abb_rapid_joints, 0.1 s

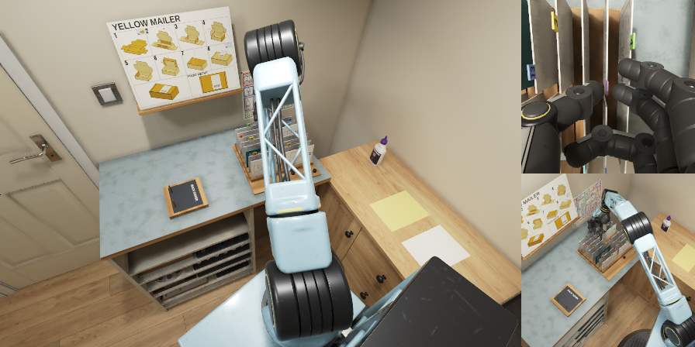R joints 30 55 -19 70 37 65 -41, 740 -465 172, 16 28 -95, 94 -35 6, 9, tips 0 -17 176, 30 19 178, 0 15 178, -30 -25 119. Torso joints 618. Camera 1 154 906, 51 -41 -76, -63 -78 0
MoveAbsJ [30.2,55.2,-18.7,70.3,37.4,65.5,-40.7], vmax, fine, tool0;
g_MoveTo 8.6;
Set_thumb [0.0,-16.9,175.9];
Set_index [30.3,18.7,178.2];
Set_middle [0.0,15.0,178.1];
Set_ring [-30.3,-25.1,119.0];
Set_torso [617.6];

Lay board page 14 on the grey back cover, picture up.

MoveAbsJ [30.3,55.7,-18.5,70.5,37.5,64.8,-41.0], vmax, fine, tool0;
g_MoveTo 8.3;
Set_thumb [0.0,-16.5,175.7];
Set_index [30.3,18.4,178.1];
Set_middle [0.0,14.9,178.1];
Set_ring [-30.3,-25.4,119.5];
